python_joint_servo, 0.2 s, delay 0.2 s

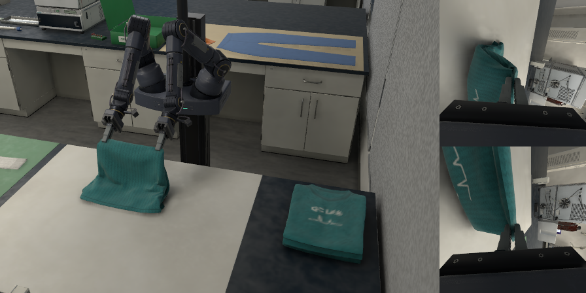R joints -38 59 -40 101 10 -26 -81, 662 -116 178, 87 0 -50, 50 0 87, 7. L joints -41 61 -45 100 2 -25 111, 664 120 177, 86 0 -50, 50 0 86, 6. Torso joints 573. Base. Camera 2052 734 1128, -82 -21 -53, -25 97 0
right.servo_j([-0.668, 1.032, -0.692, 1.755, 0.179, -0.450, -1.407])
right.gripper.move(0.007)
left.servo_j([-0.713, 1.073, -0.786, 1.751, 0.031, -0.438, 1.938])
left.gripper.move(0.006)
torso.move(0.573)
base.move(0.000, 0.000, 0.000)

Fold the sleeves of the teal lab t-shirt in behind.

right.servo_j([-0.674, 1.101, -0.658, 1.908, 0.207, -0.653, -1.375])
right.gripper.move(0.004)
left.servo_j([-0.739, 1.158, -0.772, 1.908, 0.099, -0.641, 1.952])
left.gripper.move(0.004)
